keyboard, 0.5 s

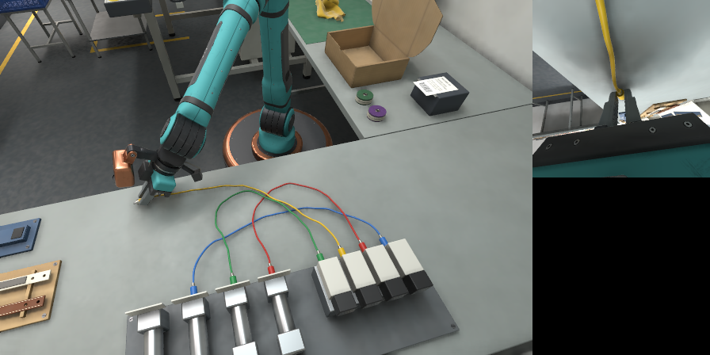R -338 604 395, -62 74 -25, 37 0 -93, 13. Camera 625, -2 80 60, 100 3 0

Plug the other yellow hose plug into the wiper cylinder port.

> d16 r32 s44 q17 x13
